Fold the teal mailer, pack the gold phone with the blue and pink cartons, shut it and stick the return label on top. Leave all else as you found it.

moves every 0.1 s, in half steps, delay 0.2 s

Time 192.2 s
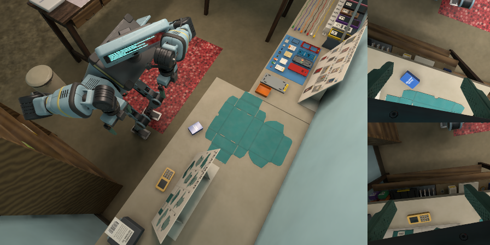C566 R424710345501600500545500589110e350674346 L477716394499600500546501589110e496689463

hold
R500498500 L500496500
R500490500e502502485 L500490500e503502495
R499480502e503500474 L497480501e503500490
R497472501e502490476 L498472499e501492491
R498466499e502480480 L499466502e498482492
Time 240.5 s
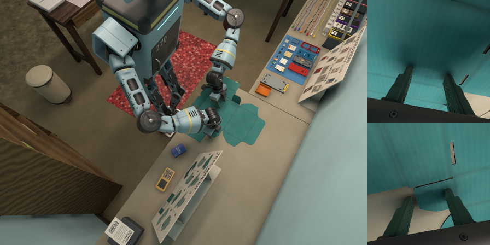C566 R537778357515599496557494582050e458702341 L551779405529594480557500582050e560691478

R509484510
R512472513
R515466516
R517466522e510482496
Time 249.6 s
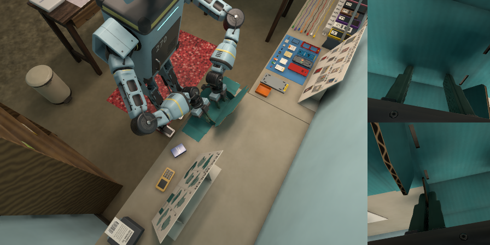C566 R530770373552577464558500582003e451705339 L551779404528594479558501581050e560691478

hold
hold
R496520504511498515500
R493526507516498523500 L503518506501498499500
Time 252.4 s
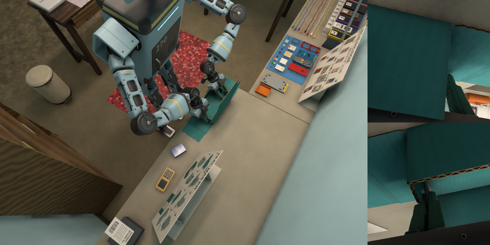C566 R528773374545584469557500582003e451705339 L557777418554573459560500580050e565695493

L506508497499498496460
L506510497499500499460
L506510497499500499466
hold
L504510499
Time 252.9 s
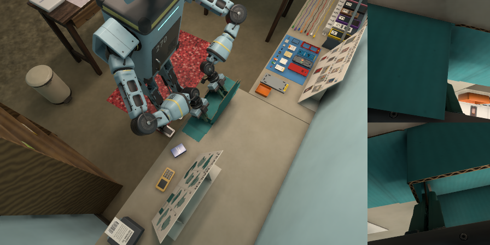C566 R528773374545584469557500582003e451705339 L557777418554573459560500580013e565695493

hold
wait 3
R500510500503500503540
R500510500503500503540
R503508500500500503540
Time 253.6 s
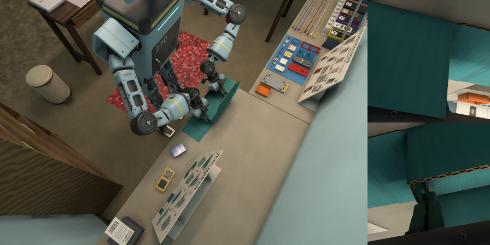C566 R528773374545584469557500582003e451705339 L558777418555573459559500580003e565695493

R503500500500500500530
hold
hold
R500502506496500496500
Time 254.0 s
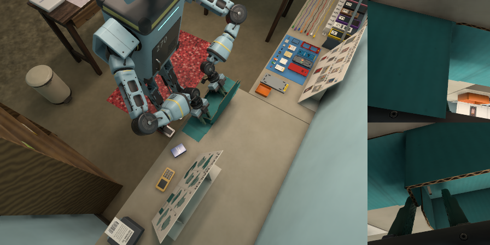C566 R528774375544585470557500582051e451706339 L558777418555573459560500580003e565695493

R499500514491500487500 L501512499500500494500
R500500527492498488500e511514512 L500512500
R505502536501500501500 L500514500503500494500
R504492526505500509500 L499514501
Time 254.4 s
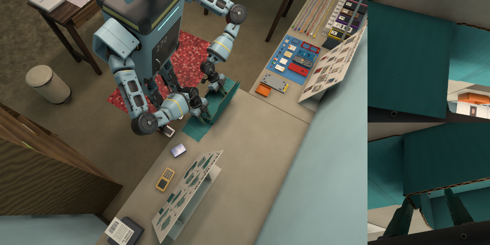C566 R528774377549581466557500582051e452708341 L558777418555573459560500580003e565695492

R494470500501500504500
R479450473501500501500
R463436450507500505500e446446455
R448448431518500516500e420442451
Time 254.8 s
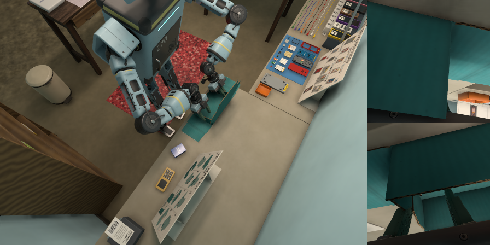C566 R527769380547582468557500582051e452705339 L558777418556573460560499580003e565695492

R437478416532498536500e400462461
R433512412539498543500e403486480
R436538412535498538500e428492489
R450542430524498529500
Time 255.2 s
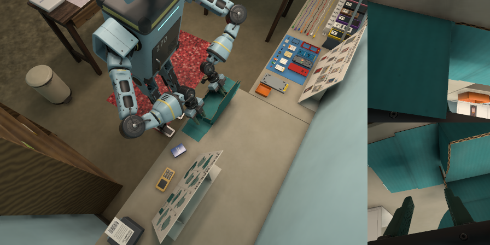C566 R515761364531593483557496582051e433697331 L558777418556573460560499580003e565695492

R475526466512500513500
R495506491
hold
hold
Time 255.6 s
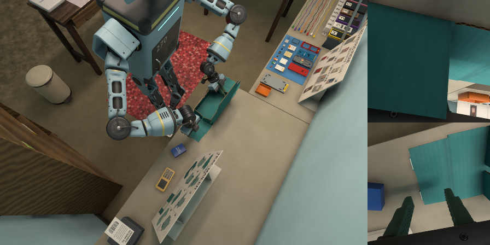C566 R507768353516599498557493582051e427695330 L558777418556573460560499580003e565695492

hold
hold
R500500500
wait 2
R491522505499502501500
R484544509499504501500
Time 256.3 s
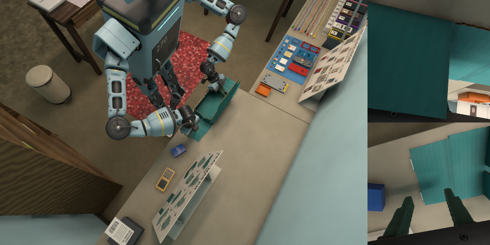C566 R506767353516599497557493582051e427695330 L558777418556573460560499580003e565695492

R490550509
R500542506501502499500
R505530506
R505520506
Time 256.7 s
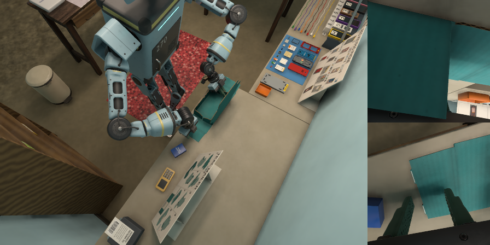C566 R505777355515599497559494581051e427699332 L558777418556573460560499580003e565695492

R511510512
R515506519
R515500519
R509490510
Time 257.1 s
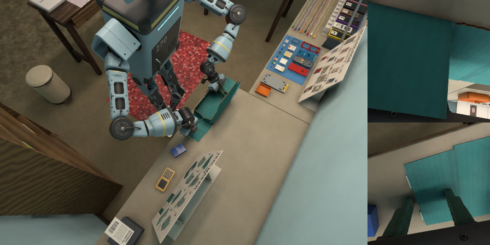C566 R506778357515599496559495580051e429701333 L558777418556573460560499580003e565695492

R508478509
R511468512
R513464518
R517462522e514486495
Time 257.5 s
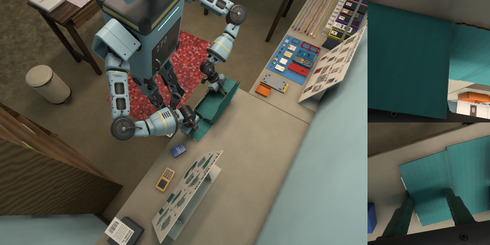C566 R506775357514599496559495580053e429700332 L558777418556573460560499580003e565695492

R521464527 Le492506488
R524466529
R528470537
R527480535
